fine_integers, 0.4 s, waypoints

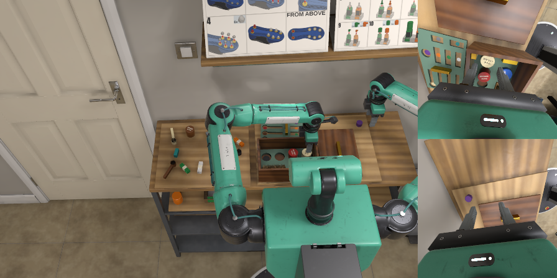R 634 -331 156, 0 0 -100, -100 2 0, 53. L 539 -60 118, 0 1 -100, -100 1 0, 47. Base. Camera -534 214 1637, 59 8 -80, 1 -100 -9
63353,-33135,15629,22005,-22415,-62,5293,53879,-6032,11756,-22018,22338,101,4684,0,0,0

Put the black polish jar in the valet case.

63353,-33150,15587,21996,-22409,-49,5293,56047,-2232,14345,-22077,22399,168,6087,-1,4,1
